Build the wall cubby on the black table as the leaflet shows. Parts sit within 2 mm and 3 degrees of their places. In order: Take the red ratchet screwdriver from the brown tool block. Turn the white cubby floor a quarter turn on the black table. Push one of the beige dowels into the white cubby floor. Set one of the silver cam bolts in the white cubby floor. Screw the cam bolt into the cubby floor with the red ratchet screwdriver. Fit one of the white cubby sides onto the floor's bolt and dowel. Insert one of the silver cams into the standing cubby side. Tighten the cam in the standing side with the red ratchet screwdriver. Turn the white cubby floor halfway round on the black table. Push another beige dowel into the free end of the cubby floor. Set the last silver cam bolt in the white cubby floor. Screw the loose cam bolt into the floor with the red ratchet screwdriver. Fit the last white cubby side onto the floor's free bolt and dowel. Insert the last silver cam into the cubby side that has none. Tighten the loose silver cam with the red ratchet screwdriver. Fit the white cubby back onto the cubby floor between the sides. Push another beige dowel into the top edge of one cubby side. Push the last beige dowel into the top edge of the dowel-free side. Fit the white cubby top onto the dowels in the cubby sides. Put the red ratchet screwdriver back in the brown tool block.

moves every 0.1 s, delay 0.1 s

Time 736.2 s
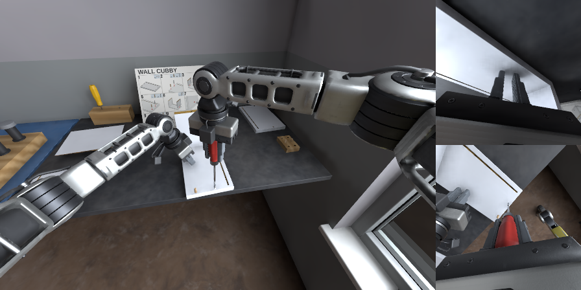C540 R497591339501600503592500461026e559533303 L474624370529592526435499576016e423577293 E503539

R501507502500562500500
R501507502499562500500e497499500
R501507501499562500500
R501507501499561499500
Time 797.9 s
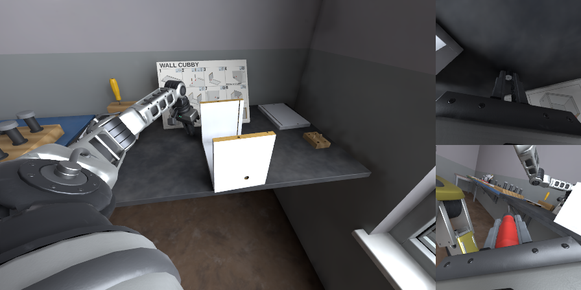C536 R516607261409491540539446575026e589595172 L469608415514596523414500551012e437562334 E546535

R517506497500503496500 L500492500
R536513493499507491500 L500482500
R553518488499509486500 L500473500
R561519485499510484500 L500472500
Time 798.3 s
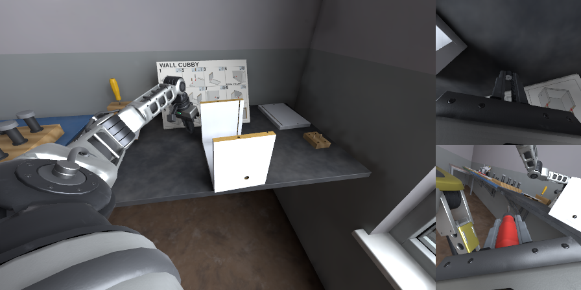C536 R526611259411499546539443573026e591592168 L469603415514596524414500551012e437560335 E546535

R566518484499511482500 L499481500
R567517483500511481500
R568514481500510481500e510463477
R566511481499509482500
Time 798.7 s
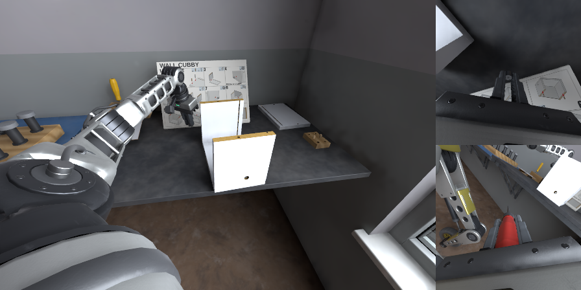C536 R551618253421519558534435568026e597578155 L469596415514596524414500551012e437558336 E546535

R556507483499507484500
R541505487500505488500
R522502493500503493500
R507501498
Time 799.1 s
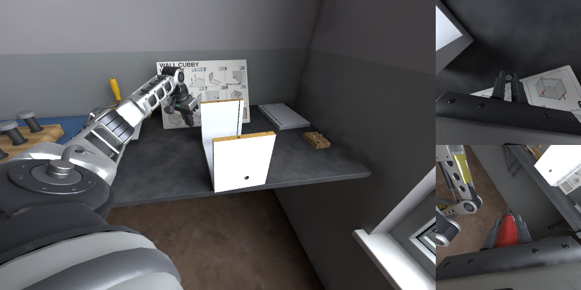C536 R575621246434536566525428565026e599566148 L469597415514596523414500551012e437558336 E546535

R500500500
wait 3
R499500499
R498499499
R498499499
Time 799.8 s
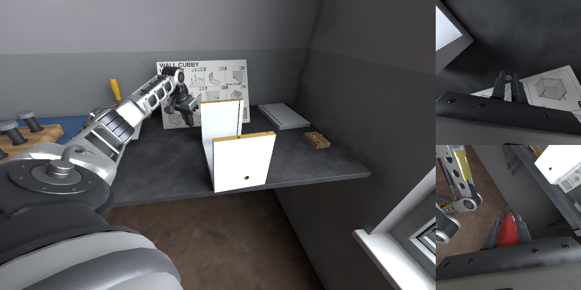C536 R576621245435538566524428565026e599565148 L469597415514596523414500551012e437558336 E546535

hold
hold
hold
B494500502
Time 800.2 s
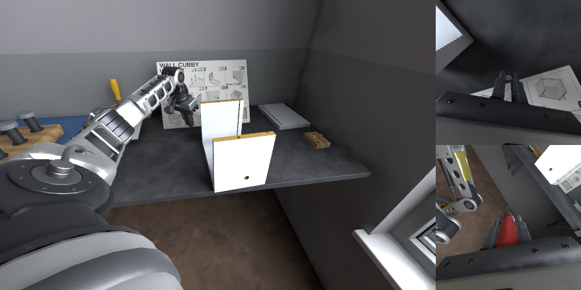C536 R576621245435538566524428565026e599564148 L469597415514596523414500551012e437558336 E546535

B481500507
R499499499 B465500514
B452499519
B445499522
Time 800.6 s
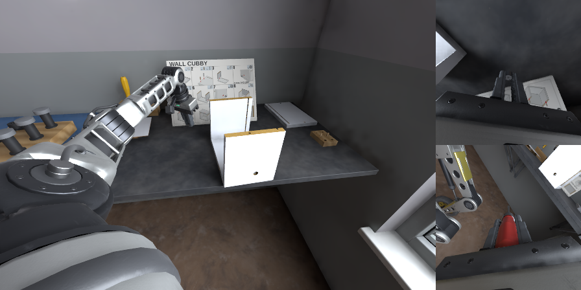C536 R576621245435538566524428565026e600564148 L469597415514596523414500551012e440558338 E546535

B445499522
B452499520
B464499515
B480500508
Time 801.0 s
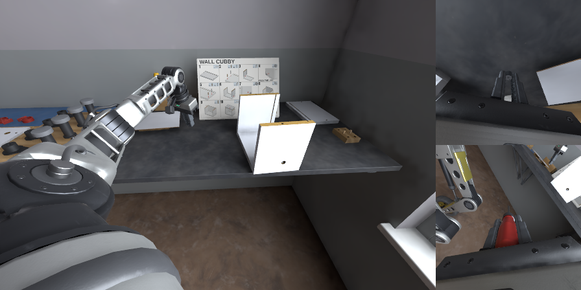C536 R576621245435538566524428565026e600564148 L469597415514596524414500551012e440558338 E546535

hold
hold
hold
hold
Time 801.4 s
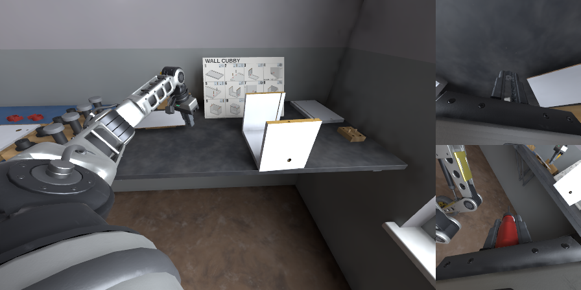C536 R576621245435538566524428565026e599564147 L469597415514596523414500551012e437558335 E546535

hold
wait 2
Le495492500
Le492486500
Le493486500
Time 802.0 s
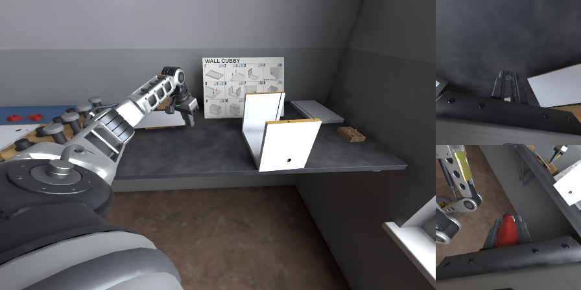C536 R576621245435538566524428565026e599564147 L469597415514596523414500551012e436557336 E546535

Le495488500
Le496488501
Le496489500
Le497488501
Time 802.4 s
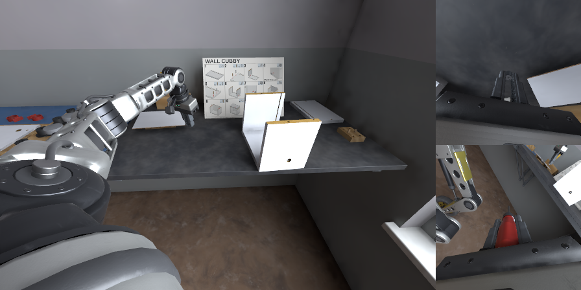C536 R576621245435538566524428565026e599564147 L469597415514596524414500551012e434551336 E546535

hold
L500500500e498489501
Le498488501
hold
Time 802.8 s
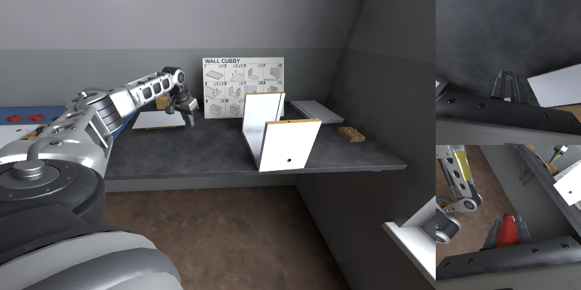C536 R576621245435538566524428565026e599564147 L469597415514596523414500551012e433547336 E546535

Le499490501
hold
Le499491501
Re500500500 Le500490500
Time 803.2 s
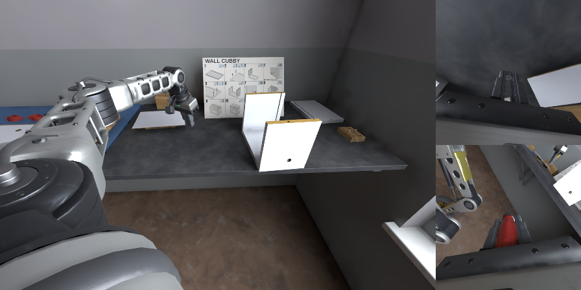C536 R576621245435538566524428565026e599564147 L469597415514596524414500551012e433543336 E546535

hold
Re500500500 Le501492500
hold
hold
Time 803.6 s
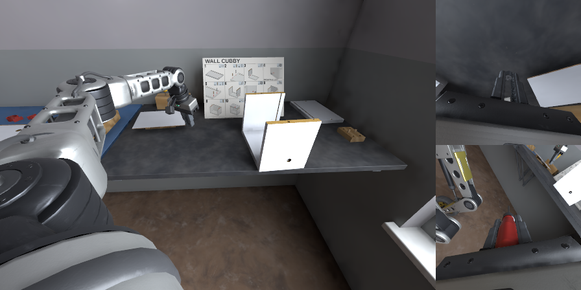C536 R576621245435538566524428565026e599564148 L469597415514596524414500551012e433539336 E546535

hold
hold
L510491492501509503500
L521482484502520506500
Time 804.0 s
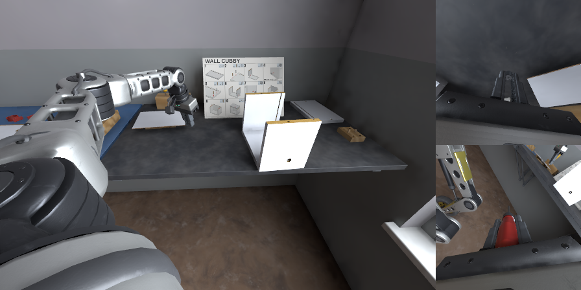C536 R576621245435538566524428565026e599564147 L469597415514596523414499552012e433539336 E546535

L532471476504530508500
L540465472506537509500
L545461470508540509500
L547461470510540509500e505488501
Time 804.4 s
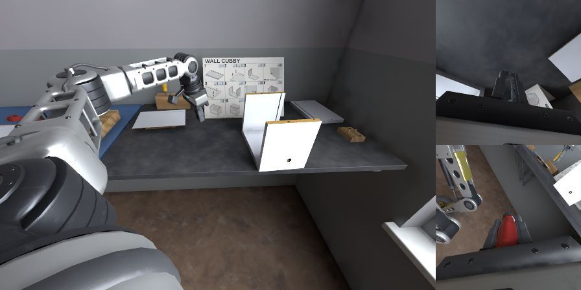C536 R576621245435538566524428565026e599564147 L484584405513596524448486584012e431536335 E546535

L548461470513538508500e507487502
L548461470514537507500e508488502
L549462470516536507500
L550463469518534507500
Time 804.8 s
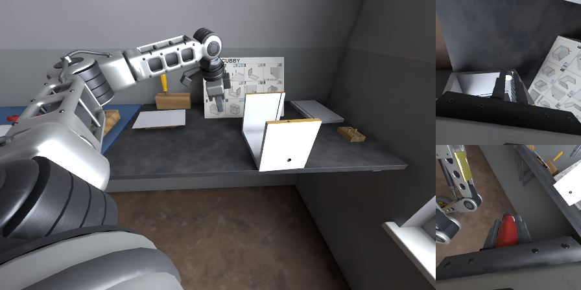C536 R576621245435538566524428565026e599564147 L504567392518592534503465594012e434531336 E546535

L550464468520532507500
L550465467521531507500
L551467466523529509500e526482504
L551470464525527511500e531479503
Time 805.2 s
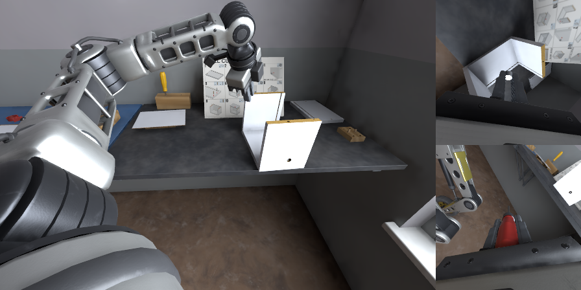C536 R576621245435538566524428565026e599564147 L526552379527582550548443567012e441526338 E546535

L550476463527525514500e538476501
L548483463528522518500
L544492465529518522500
L539504467528514525500
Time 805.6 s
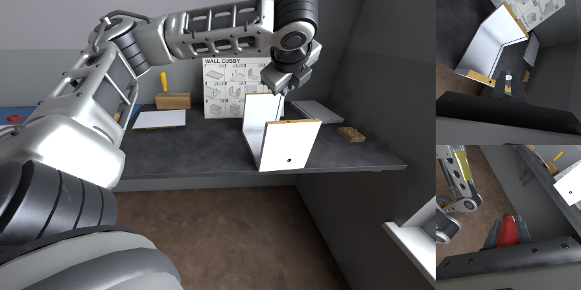C536 R576621245435538566524428565026e599564147 L547542363530565570579442520012e457517339 E546535

L530520472525509530500e562485486
L522534478523505533500e565492482
L515546485519502535500e563504481
L508556491515498535500e561517480
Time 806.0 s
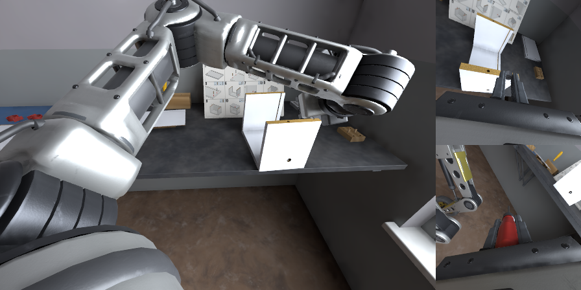C536 R576621245435538566524428565026e599564148 L559552352514547587598481495012e483510334 E546535

L503562497512496533500
L499564500509495530500
L497564503506494527500
L496562504505493525500
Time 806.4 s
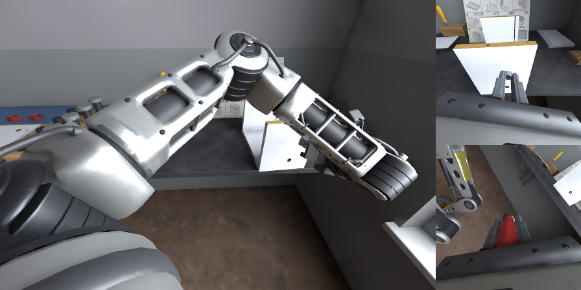C536 R576621245435538566524428565026e599564147 L560578351488533594596529502012e507521326 E546535

L496553504504494520500
L497540503502496515500
L498521502501498508500
L499507501
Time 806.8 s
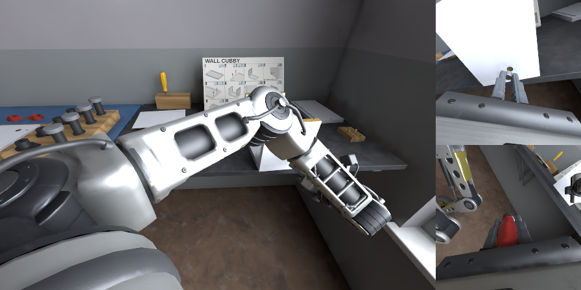C536 R576621245435538566524428565026e599564147 L559599353473523593584553511012e519540319 E546535

hold
hold
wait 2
L501500501
hold
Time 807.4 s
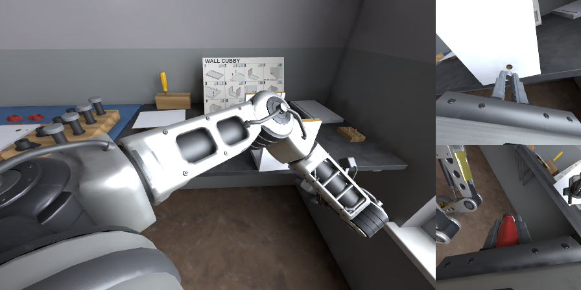C536 R576621245435538566524428565026e599564147 L559599353473523593584554511012e519542318 E546535

hold
hold
L500499505
L500498510
L499499511
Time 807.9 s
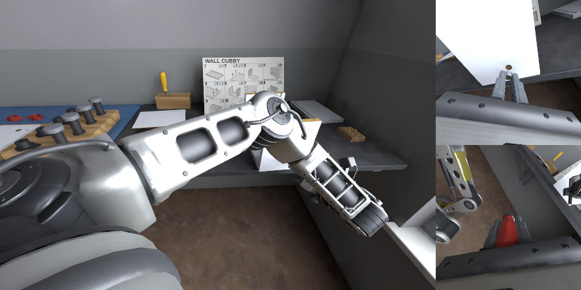C536 R576621245435538566524428565026e599564147 L559599354473523593584554511012e519542318 E546535

L499500508
L500500505
L500500505
L500500505
